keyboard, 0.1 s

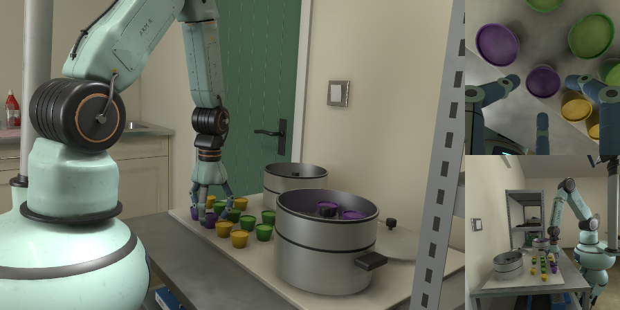R -53 342 900, 0 100 0, 73 0 -68, 66, tips 0 -41 147, 35 21 147, -36 21 147. Base. Camera 394, 1 19 98, 100 -3 0

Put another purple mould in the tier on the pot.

> f3
